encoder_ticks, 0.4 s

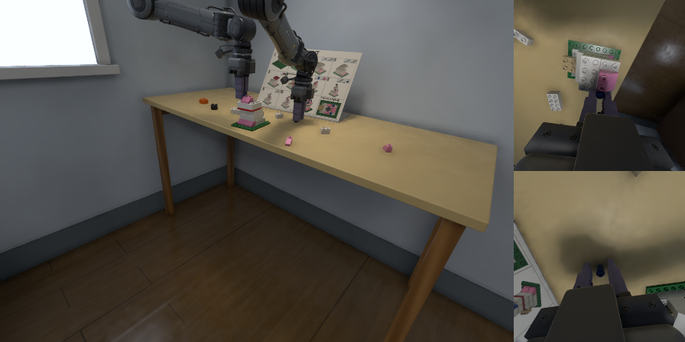R joints -2 -10 -11 71 29 -68 64, 373 -131 762, -1 0 -100, -98 -18 1, 30. L joints -7 15 -58 101 -22 -84 0, 170 -8 851, 0 0 -100, -99 -15 0, 14. Torso joints 614. Base. Camera -490 -669 1026, 67 58 -46, 67 -74 5
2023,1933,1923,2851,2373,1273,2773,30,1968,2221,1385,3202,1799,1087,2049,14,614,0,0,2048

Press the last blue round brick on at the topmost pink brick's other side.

2022,1932,1925,2852,2375,1274,2769,0,1969,2221,1384,3201,1800,1088,2050,27,614,0,0,2048
